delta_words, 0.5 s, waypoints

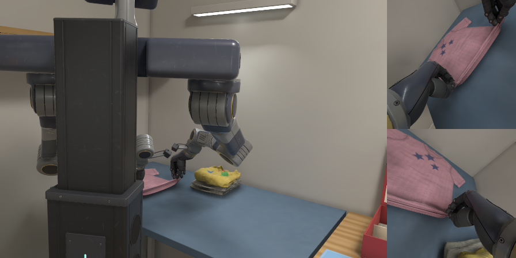R -56 442 1415, -4 100 5, -62 -6 78, 0, tips 14 49 120, 23 54 125, 2 56 126, -13 49 122, -27 51 109. L -206 441 1223, -3 100 5, 45 6 -89, 0, tips 16 -50 119, 17 -58 125, 4 -54 123, -12 -53 122, -27 -54 110. Base. Camera 484, 1 16 99, 100 -4 0

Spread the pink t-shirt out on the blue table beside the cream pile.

R left 4 up 16 away 1 tipaway 1 tipleft 1t505523487i497483492m502489494r500502500l500500500 L left 4 up 15 away 1 tipaway 0t503480489i502519492m500504498r500499500l500500500 B500500500
